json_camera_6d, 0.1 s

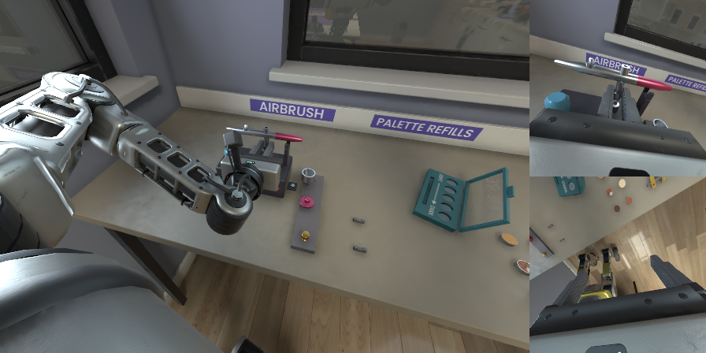R 393 49 82, 0 71 70, 85 36 -37, 110. L 2 -69 493, 28 -58 76, 96 18 -21, 14. Base. Head 31 45. Camera 407, 0 -71 -70
{"right": {"position": [0.393, 0.049, 0.082], "rotation": [0.520, -0.599, 0.609, 0.854, 0.365, -0.370], "gripper": 0.110}, "left": {"position": [0.002, -0.069, 0.493], "rotation": [0.011, -0.792, -0.611, 0.961, 0.178, -0.213], "gripper": 0.014}, "base": [0.000, 0.000, 0.000], "head": [0.544, 0.777]}

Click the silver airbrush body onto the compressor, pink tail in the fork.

{"right": {"position": [0.393, 0.048, 0.081], "rotation": [0.520, -0.600, 0.609, 0.854, 0.365, -0.370], "gripper": 0.110}, "left": {"position": [0.002, -0.064, 0.498], "rotation": [0.011, -0.790, -0.613, 0.960, 0.180, -0.214], "gripper": 0.000}, "base": [0.000, 0.000, 0.000], "head": [0.544, 0.777]}
